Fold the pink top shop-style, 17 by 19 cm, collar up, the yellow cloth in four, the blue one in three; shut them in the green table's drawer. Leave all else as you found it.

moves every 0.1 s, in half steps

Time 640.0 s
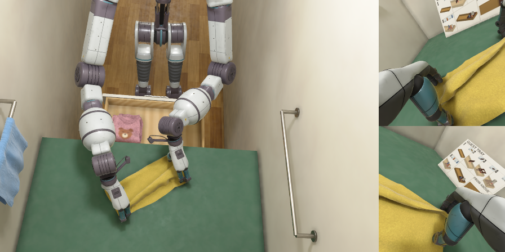C562 R465891352494600495544498410070t521513654i530603655m506603655e423841485 L527892396501600498449502586095t521503653i530388655m506387654e578856514

R498510502
hold
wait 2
Rt501500500i500499500m500499500
R498506502500504500500t501497500i500503500m500503500 Lt500498500i500499500m500499500
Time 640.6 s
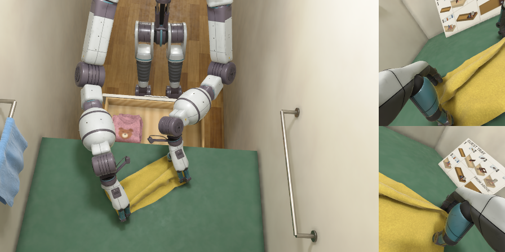C562 R465892352494600495544498410069t521513653i530603655m506603655e423841485 L527892396501600498449502586095t521503653i530388655m506387654e578856514

R494506504500508500500t501492500i500506500m500506500 Lt500502501i500494501m500494501
R492506504500510498500t501486500i500509500m500510500 Lt500506501i500493501m500489501
R492506504500510498500t501481499i500510500m500511500 L500506500t500506500i500490500m500489500
R494506504500510500500t501480498i500510500m500511500 Lt500507499i500493499
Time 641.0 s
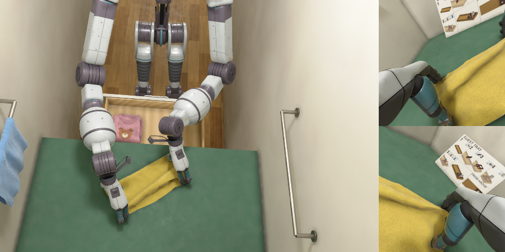C562 R464892353494600496537499407093t521500653i530614655m506614655e423842486 L527892396501600498449502586107t521504654i530377655m506376655e578856514

R492504504498508500500t501484498m500507500 Lt500508498m500498499
R492502504498508500500t501489498 Lt500509498
R490502504498508500500 L498508504t500509498
R492502504500508500500t500501501i500501500
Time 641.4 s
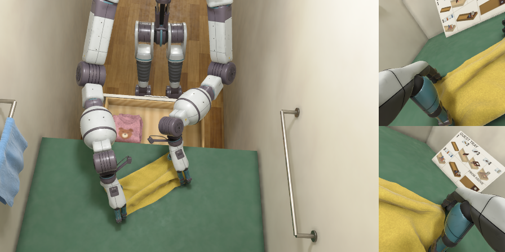C562 R462892354494600496532498405111t522488651i530619655m505619655e424844488 L527892396501600498449502586115t521510653i530375654m506375654e578856514

R492502504500508500500t499510502i500499500m500499500
R494502502498506500500t499515503i500496501m500497500 Lt501504499
R494502502498504500500t499517503i500494501m500496500 Lt501503499
Rt500514502
